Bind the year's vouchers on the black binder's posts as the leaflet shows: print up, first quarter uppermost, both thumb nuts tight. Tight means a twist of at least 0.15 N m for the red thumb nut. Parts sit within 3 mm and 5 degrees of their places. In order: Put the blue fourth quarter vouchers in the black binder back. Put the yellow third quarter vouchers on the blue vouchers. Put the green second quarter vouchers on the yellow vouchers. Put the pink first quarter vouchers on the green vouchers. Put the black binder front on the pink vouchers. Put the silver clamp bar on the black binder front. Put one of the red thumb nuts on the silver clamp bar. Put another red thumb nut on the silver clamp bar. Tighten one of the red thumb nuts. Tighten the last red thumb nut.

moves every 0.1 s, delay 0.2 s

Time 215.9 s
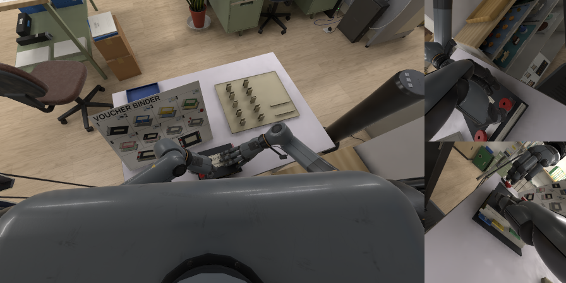C568 R537695306477597494408476470028t558603574i533643596m506654600r478643598e594610252 L491674286500600500400500507036t517479623i526427625m506427624r487460567e407609228 E496568

hold
Rm500486514 L499501500t500498501i500503500m500502501
Rm500485514r500499501 L495505499t500496500m500501500r500500499
L492509498t500500501i500501500m500500501r500500499
L495512499t500499500i500501500m500501500r500499500
L499511500t500497500i500504500m500504500r500500501
Rm500485515 Lt500494500i499505500m500506500
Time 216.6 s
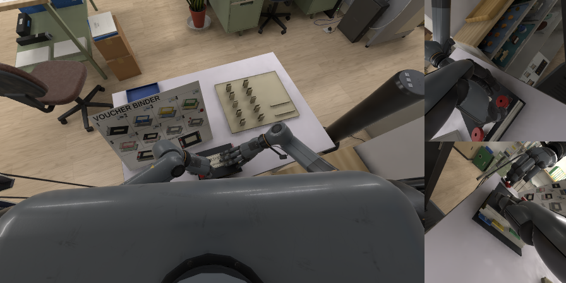C568 R537695306477597494408476470028t558603574i533643596m506654600r478644598e594610252 L489676285500600500400500507032t517477624i526429625m506428625r487460566e406609227 E496568

Rm500484515 Li499505500m500505500
Lt500495500i499505500m500505500
Rr500499501 Lt500496500i500502500m500505500
Lt500496499i500503499m500502499r500500499
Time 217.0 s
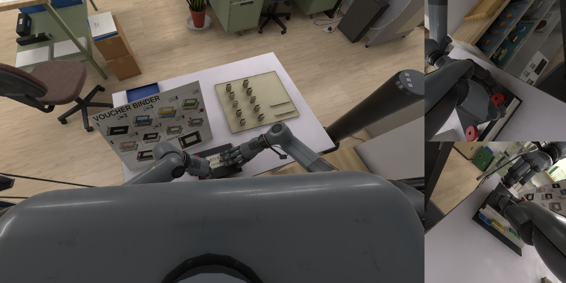C568 R537695306477597494408476470028t558603574i533643596m506654600r478644597e594610252 L489679285500600500400500507024t517473624i525433625m506433625r487460567e407609227 E496568

Lt501489496i499507497m500505497r500500497
Rm500483515 Lt501486495i499508497m500506496
Lt501486495i499509497m500507497r500500497
Ri499494507 Lt502480493i499512497m500510496r500500497
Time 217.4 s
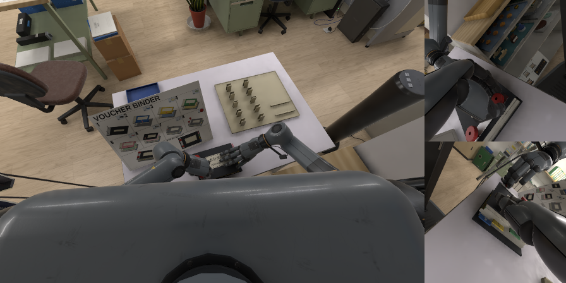C568 R536695306477597494408476470028t558603574i533642596m506654601r478643597e594610252 L489679285500600500400500507017t517469623i525435624m506436624r487460565e407609227 E496568

Rm500483516 Lt503477491i499514496m500512495r500500497
Lr500500497
Rr500500501 L500500501500507500500t503477491r500500497
Ri499495506 L500500501500526500500t503478492m500511496
